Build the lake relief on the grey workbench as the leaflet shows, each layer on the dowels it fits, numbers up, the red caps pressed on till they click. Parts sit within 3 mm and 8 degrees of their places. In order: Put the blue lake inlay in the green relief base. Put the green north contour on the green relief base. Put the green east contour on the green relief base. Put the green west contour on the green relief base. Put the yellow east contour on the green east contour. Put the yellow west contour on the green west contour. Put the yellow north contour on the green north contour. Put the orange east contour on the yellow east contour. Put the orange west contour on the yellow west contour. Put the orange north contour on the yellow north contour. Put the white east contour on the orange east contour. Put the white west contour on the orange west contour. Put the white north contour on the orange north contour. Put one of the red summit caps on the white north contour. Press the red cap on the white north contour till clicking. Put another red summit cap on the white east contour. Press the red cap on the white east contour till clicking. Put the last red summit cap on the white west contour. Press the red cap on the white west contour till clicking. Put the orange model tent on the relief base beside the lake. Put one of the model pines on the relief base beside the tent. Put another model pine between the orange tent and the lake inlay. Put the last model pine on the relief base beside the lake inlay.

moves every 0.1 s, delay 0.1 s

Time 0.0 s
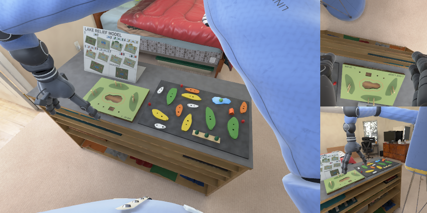C551 R415620339500600500402500521152t500408677i515590678m485590678e519508350

R500499499
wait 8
Rt500501500i500499500m500499500
R501497498t500509500i500491500m500491500e501494498
R501496498t500512500i500488500m500488500e501488496
Rt500511499i500489499m500489499
Rt500508499i500490499m500490499
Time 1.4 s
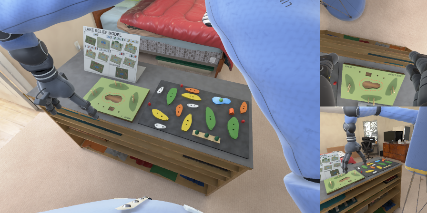C551 R415619339500600500402500521142t500417677i515581679m485581679e519505348

Rt500506500i500489500m500489500
Rt500506500i500488500m500488500
Rt500506500i500488500m500488500
Rt500507500i500488500m500488500
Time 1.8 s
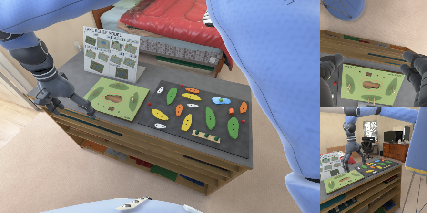C551 R415619339500600500402500521119t500426677i515568678m485568678e519505348

R500498498t500508500i500488500m500488500
R501497498t500509500i500488500m500488500
Rt500509500i500488497m500488497
Rt500509500i500488492m500488492
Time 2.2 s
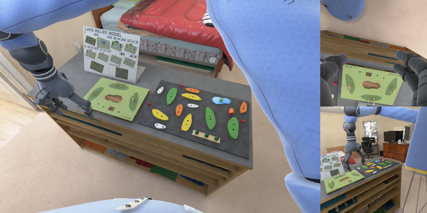C551 R415619339500600500402500521098t500434677i515555678m485555678e519504348

R500499498t500509500i500487486m500487486
Rt500510500i500488486m500488486
Rt500510497i500489490m500489490
Rt500512490i500490495m500490495
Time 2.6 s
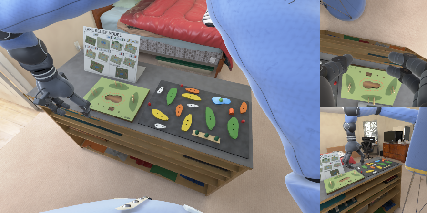C551 R415619338500600500402500521066t500447677i515536665m485536665e519504348

Rt500512485i500491498m500491498 B499506499
Rt500512486i500495500m500495500 B498517498
Rt500510491i500495500m500495500 B497529497
Rt500508496i500496500m500496500 B496540496
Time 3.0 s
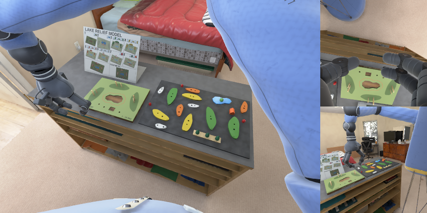C551 R415619338500600500402500521042t500461665i515526660m485526660e516504349

Rt500506499 B496548494
Rt500505500 B495555494
Rt500507500 B494559494
Rt500504499i500498499m500498499 B494559493
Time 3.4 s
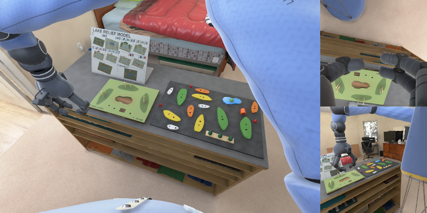C551 R415619338500600500402500521027t500472658i515521660m485521660e518505348

Rt500503500i500499500m500499500 B495557493
Rt500502499i500498499m500498499 B495553494
Rt500505498i500495499m500495499 B496545495
Rt500501500i500499500m500499500 B497535497
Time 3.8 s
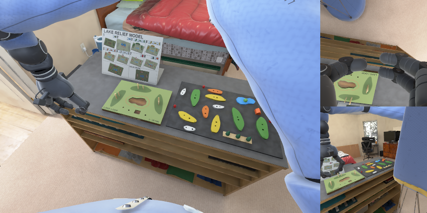C551 R416619339500600500402500521021t500476658i515520659m485520659e520504348

Rt500500501i500502501m500502501 B498524498
B498512499
hold
hold
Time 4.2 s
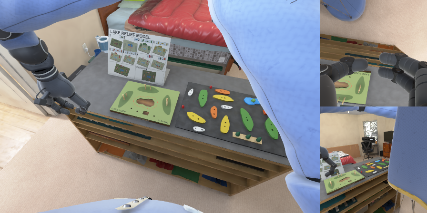C551 R416619338500600500402500521018t500478658i515519659m485519659e521504348

R500499499
hold
hold
hold
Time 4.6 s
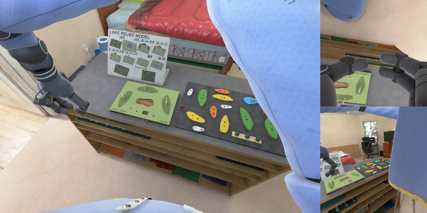C551 R415619339500600500402500521020t500478658i515521660m485521660e519504348

hold
hold
R511500501e509491499
R522502505500502500500e519481498
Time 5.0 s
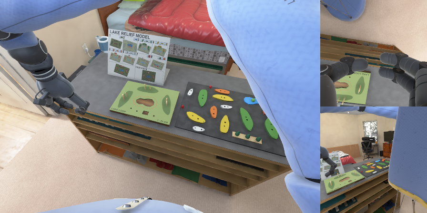C551 R415619339500600500402500521020t500478658i515521660m485521660e519504348

R537503509500505500500e534487504
R548505511500508500500e546498510
R554506513500510500500
R555506513500510500500
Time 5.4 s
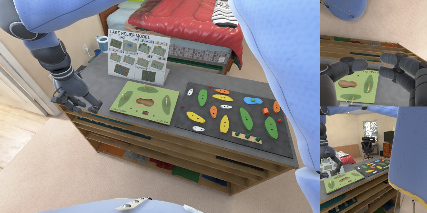C551 R429621342500600500404500527020t500478658i515521660m485521660e532500350

R554506512500510500500
R553506513500510499500e552504505
R553507513499510499500e551504502
R553507513500510499500e552505501
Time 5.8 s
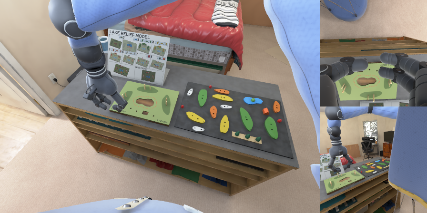C551 R452624348499600501409499541020t500478658i515521660m485521660e554502353

R553507513500510499500e552506499
R553506513500510499500e552506497
R552506514500510500500e552507494
R552506514500510500500e552506492
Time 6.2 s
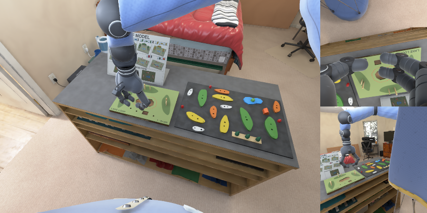C551 R475627353500600500416499554020t500478658i515521660m485521660e576504352

R552506513500510499500
R552506513500509499500
R552507513500509499500
R552507513500510499500e548506484
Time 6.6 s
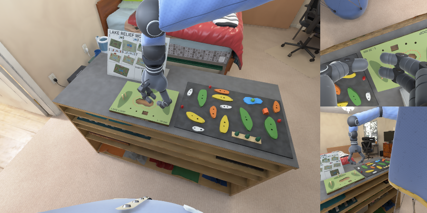C551 R497631359499600500425499566020t500478658i515521660m485521660e598507348

R552506513500510499500e546505482
R552506514500510499500e545506481
R552506514500510499500e545507480
R551506514500510500500e542509479
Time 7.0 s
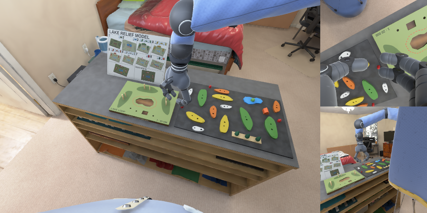C551 R520634365500600500435500576020t500478658i515521660m485521660e617509340

R552506513500510500500e541508477
R552506513500510499500
R552506513501510499500
R552506514501510499500
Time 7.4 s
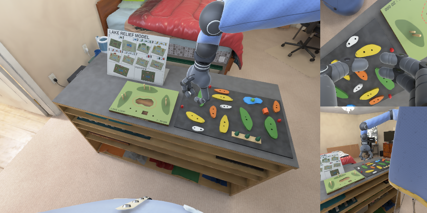C551 R542637371499600499447500585020t500478658i515521660m485521660e634512331

R552506513500510499500e533508476
R552506513500510499500e529507477
R552506514500510499500e528508477
R552506514501510500500e527509476
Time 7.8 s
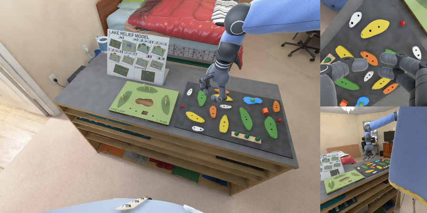C551 R565640377500600500460500592020t500478658i515521660m485521660e648516320

R552506513501510500500e525509477
R552505513501510499500e522509479
R552506513500510499500e519511482
R551506513500510499500e517510483
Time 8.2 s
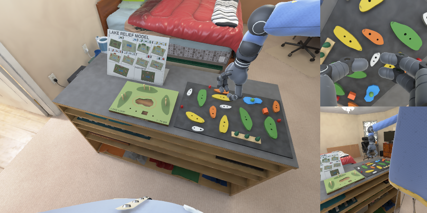C551 R588643383499600500474500597020t500478658i515521660m485521660e659519311

R552506514501510499500e515509484
R552507514501510499500e514509485
R552509513500510499500e512511488
R551510513500510499500e510513491
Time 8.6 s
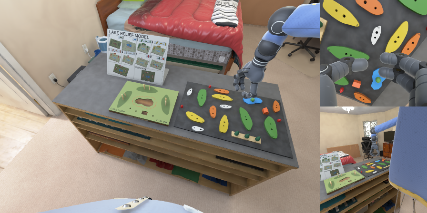C551 R610647388499600500488500599020t500478658i515521660m485521660e665522303

R550515513501510499500e509514492
R547519513501510499500e507516495
R541526510501509499500e505525500
R532531508501508499500
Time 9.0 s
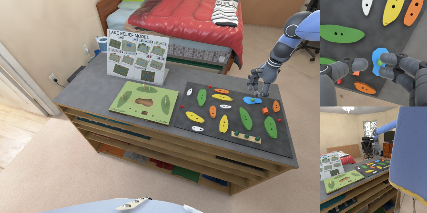C551 R632653394499600500503500600020t500478658i515521660m485521660e669527300

R518528504501506499500
R505519501501504499500
R498508500
hold
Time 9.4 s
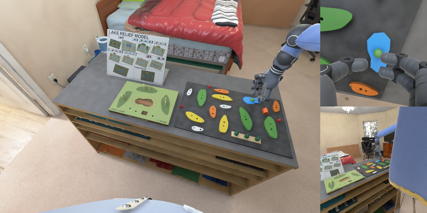C551 R641665396500600500512500599020t500478658i515521660m485521660e669536300

hold
R499499499
hold
hold
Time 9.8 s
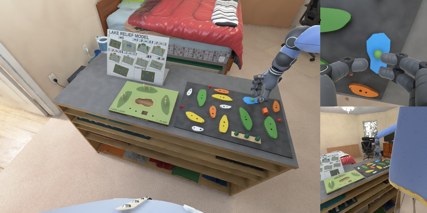C551 R641666396500600500513500599020t500478658i515521660m485521660e670536301

R498498500
R497498500
hold
hold
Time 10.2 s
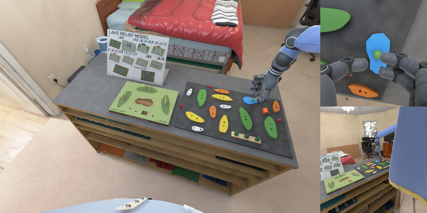C551 R641666397500600500513500599020t500478658i515521660m485521660e670536301

hold
R498507501
R497516502
R497521502
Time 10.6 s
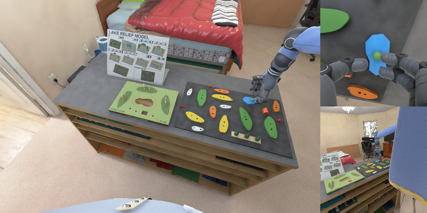C551 R641669397500600500513500599020t500478658i515521660m485521660e669537301

R498518502
R498514500e497509505
R499508499e496505506
R499503499
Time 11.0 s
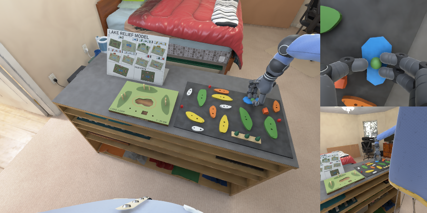C551 R640676398500600500513500599020t500478658i515521660m485521660e668541304

R499500499
hold
hold
R499499499t500504501i500496501m500496501
R500498498t500505501
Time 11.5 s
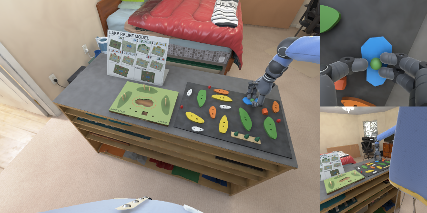C551 R640678398500600500513500599020t500478658i515521660m485521660e668543304

Ri500495500m500495500
Rt500499500i500499500m500500499
R499499499t500500499i500499499m500499499
Rt500502498i500498498m500498498
Rt500504498i500497498m500497499
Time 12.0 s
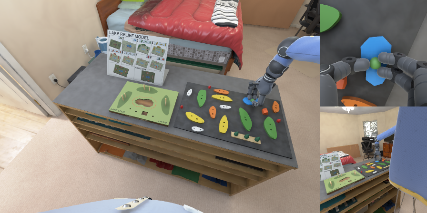C551 R641677398500600500513500599013t500481659i515517660m485518660e668542304

Rt500502498i500498499m500498499
Rt500503499i500497499m500497500
hold
hold
Rt500504499i500496499m500497499
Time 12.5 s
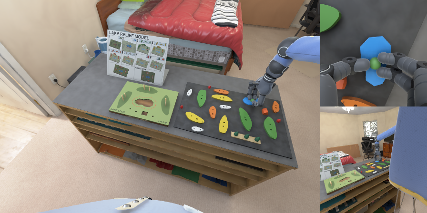C551 R641677398500600500513500599011t500482658i515516660m485516660e668542304

hold
Rt500504498
Rm500496499
R499497499i500496498
R498491499t500504498
R497483499500498500500
R492473499500491500500
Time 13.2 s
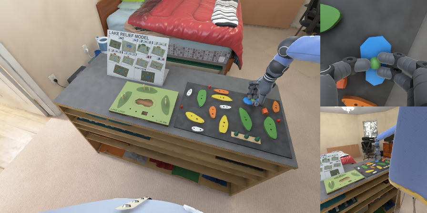C551 R641676398500600500513500599011t500483658i515516660m485516660e668542303

R485467499500484500500
R475468499499481500500e492482507
R467474499499480500500e488483512
R462482499499480500500e488488513
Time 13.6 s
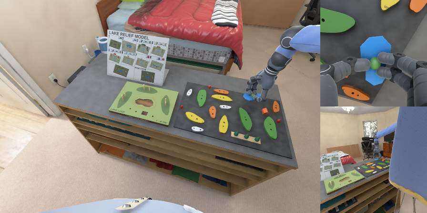C551 R635664398500600500493499600011t500483658i515516660m485516660e668535303

R461487499500481500500e488490513
R461492499500481500500
R459495498500480500500
R458497498500480500500
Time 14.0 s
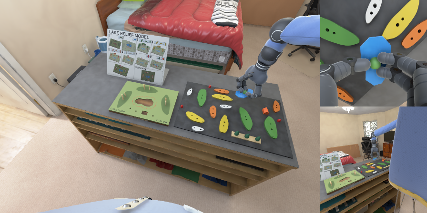C551 R619658398500600500465500594011t500483658i515516660m485516660e663528308

R458498499500481500500e483497519
R459498499500481500500e482495519
R459498499500480501500e481496519
R459498498500480501500
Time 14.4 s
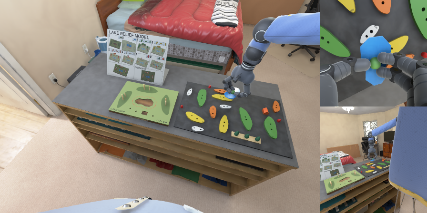C551 R602658398500600500440500580011t500483658i515516660m485516660e656526315

R459498498500481500500
R459498499500481500500
R459499499500480500500e478497519
R459499499500480500500e476495519
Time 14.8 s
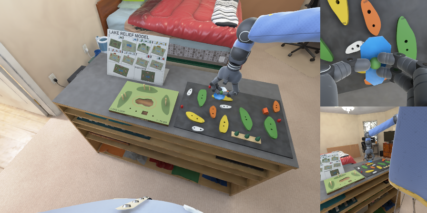C551 R585658397500600500419500559011t500483658i515516660m485516660e648525323

R459498499500480500500e477496518
R459498498500481500500m500496497e476498518
R459498498500481501500e475498518
R459498498500481501500
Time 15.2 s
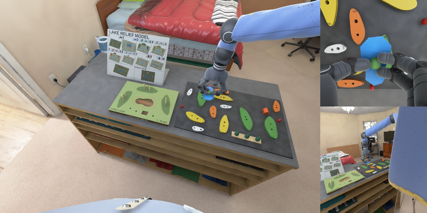C551 R569658397500600500406500533011t500483658i515516660m485516660e638522331

R459498499500480500500
R459499499500480500500
R459498499501481500500e470498517
R459498499501481500500e469496516
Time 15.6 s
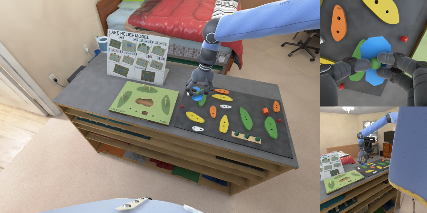C551 R552658397500600500400500505011t500483658i515516660m485516660e626521338

R459498498500480500500e470497515
R459499498500480501500e469500515
R459499499500481501500e469499514
R459499499500481500500
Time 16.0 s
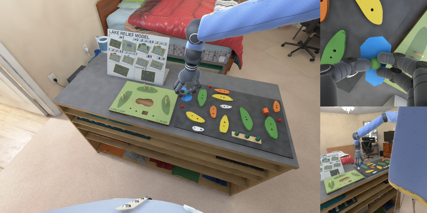C551 R535658397500600500403500476011t500483658i515516660m485516660e613518345

R459499498500480500500
R459499498501480500500
R460498499501481500500e464498511
R459498499500481500500e463497510
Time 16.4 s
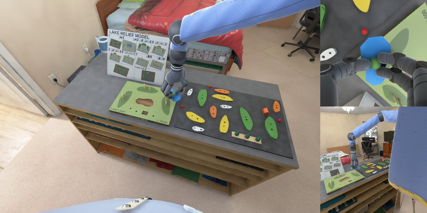C551 R518658397500600500414500449011t500483658i515516660m485516660e599517350

R459499499500480501500e464498509
R459500498500480501500
R459501498501481500500
R459503499501481500500
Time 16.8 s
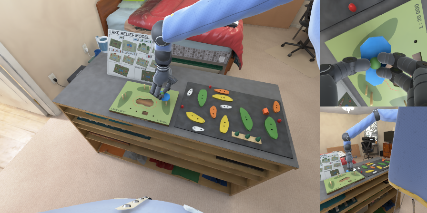C551 R501658397500600500432500427011t500483658i515516660m485516660e584515354

R460505499500480500500
R462511499500480500500e460507506
R466516498501482501500e464509505
R478517499501487501500e476511504
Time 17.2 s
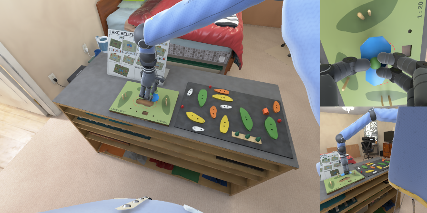C551 R485661397500600500456500410011t500483658i515516660m485516660e567516357

R490515499501492500500e488511503
R497509499500496500500
hold
hold
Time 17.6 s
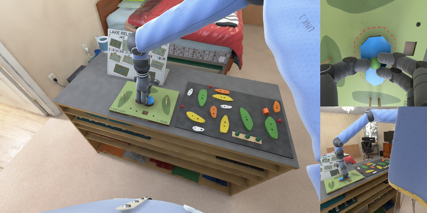C552 R479668397500600500469500405011t500483658i515516660m485516660e560519358

hold
hold
hold
R498505500
R497511500499499500500
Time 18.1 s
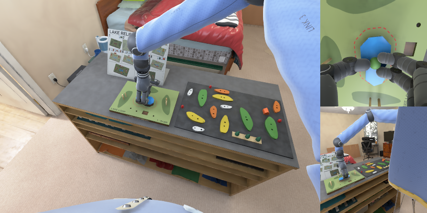C551 R479668397500600500469500405011t500483658i515516660m485516660e561519358

R497510500
R498505500
R499502499
R499501499
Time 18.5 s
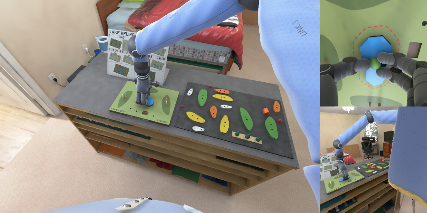C552 R478672397500600499470499405011t500483658i515516660m485516660e559523358

hold
R498500499500500499500
R499500498
hold
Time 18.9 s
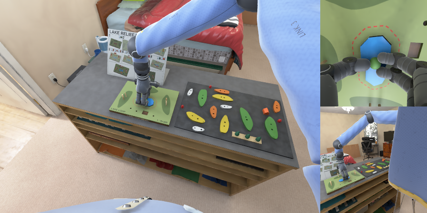C551 R478672397500600499470499405011t500483658i515516660m485516660e558523359

R500499498
R501499499
R500499501
hold
